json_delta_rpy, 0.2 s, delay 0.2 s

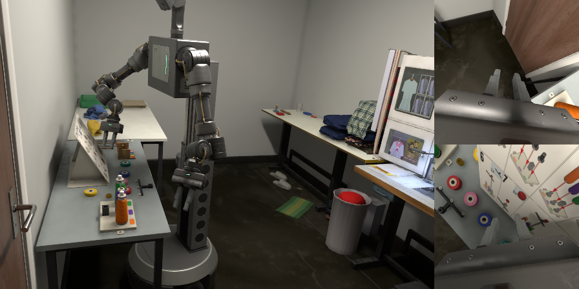R 376 -84 151, 29 31 -91, 72 -69 0, 34. L 330 700 186, 49 41 -77, 64 -77 0, 28. Base. Camera 795 1604 750, -52 -80 -31, -85 52 9

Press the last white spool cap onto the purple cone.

{"right": {"position": {"x": -15.7, "y": -46.4, "z": -1.0}, "rotation": {"roll": -0.6, "pitch": 0.1, "yaw": -6.6}}}
